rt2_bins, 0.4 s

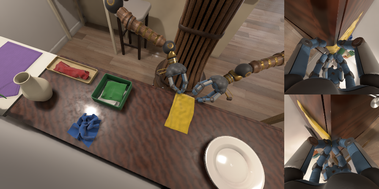R 559 -17 11, 65 56 -51, -74 60 -30, 6, tips 0 -14 176, 13 1 175, 0 12 174, -11 0 174. L 550 91 8, 60 -64 -48, 79 54 28, 51, tips 0 36 179, 36 0 179, 0 -35 179, -35 0 179. Base. Camera 1036 -112 745, -44 -15 -88, -35 93 2

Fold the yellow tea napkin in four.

0 128 128 128 128 128 128 255 128 128 128 128 128 128 128 127 128 129 129 128 137 117 128 124 128 121 187 128 128 128 128 128 128 128 128 128 128 128 128 128 128 128
